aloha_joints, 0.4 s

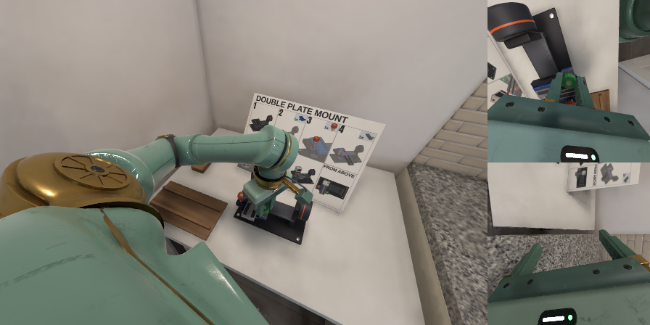R joints 49 71 -38 122 -106 65 -111, 470 -230 228, 42 61 -67, 53 43 73, 110. L joints 49 48 -49 134 127 -146 -148, 340 211 115, 1 1 -100, -99 13 -1, 24. Torso joints 351. Base. Head 46 44. Camera 118 59 541, 50 52 -70, 72 -69 0
[0.855, 0.836, -0.861, 2.346, 2.218, -2.548, -2.580, 0.22, 0.857, 1.239, -0.665, 2.130, -1.843, 1.134, -1.932, 1.00, 0.351, 0.000, 0.000, 0.000, 0.808, 0.770]

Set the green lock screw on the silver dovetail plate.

[0.850, 0.833, -0.861, 2.344, 2.216, -2.551, -2.593, 0.42, 0.857, 1.239, -0.664, 2.130, -1.844, 1.134, -1.932, 1.00, 0.351, 0.000, 0.000, 0.000, 0.807, 0.769]
